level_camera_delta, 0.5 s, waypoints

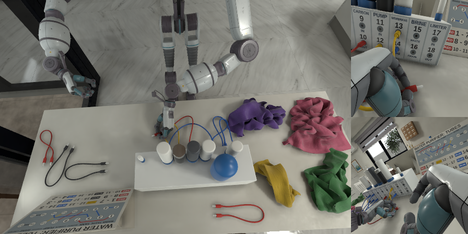R -463 788 546, 90 43 -3, 5 -17 -98, 11, tips 24 36 133, 26 81 135, 8 54 93. L -151 967 359, -56 74 -38, -44 12 89, 0, tips 24 -49 133, 26 -78 135, 8 -56 88. Base. Camera 970, -5 90 43, 100 5 0

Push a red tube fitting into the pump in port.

R500501500t500500500i500501500m500500500 L491488554512511505500t502490495i502510495m501501497 B500500500
